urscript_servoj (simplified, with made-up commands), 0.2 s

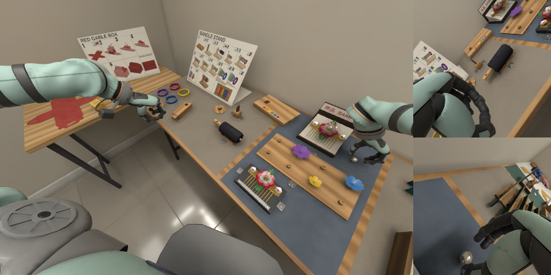R joints 98 52 -114 63 -122 105 -73, 581 -397 840, 0 0 -100, -35 -94 0, 32, tips 13 17 105, 20 62 105, 5 62 105. L joints 45 113 -37 126 126 -46 1, 421 316 992, 0 0 -100, -76 65 0, 0, tips 14 -33 90, 17 -42 91, 6 -37 57. Torso joints 202. Base. Camera 163 28 1315, 57 24 -79, 32 -94 -6
right: servoj([1.7080, 0.9126, -1.9921, 1.1029, -2.1302, 1.8282, -1.2700])
right: rq_move(153)
right: set_thumb([0.013, 0.017, 0.105])
right: set_index([0.020, 0.062, 0.105])
right: set_middle([0.005, 0.062, 0.105])
left: servoj([0.7873, 1.9795, -0.6394, 2.2009, 2.2068, -0.8112, 0.0212])
left: rq_move(255)
left: set_thumb([0.014, -0.033, 0.090])
left: set_index([0.017, -0.042, 0.091])
left: set_middle([0.006, -0.037, 0.057])
set_torso([0.202])
set_base([0.000, 0.000, 0.0000])

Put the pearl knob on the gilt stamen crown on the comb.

right: servoj([1.6847, 0.8975, -1.9868, 1.0843, -2.1290, 1.8115, -1.2592])
right: set_thumb([0.012, 0.016, 0.104])
right: set_index([0.020, 0.061, 0.105])
left: set_thumb([0.015, -0.035, 0.090])
left: set_index([0.017, -0.040, 0.090])
set_base([0.000, 0.000, 0.0001])
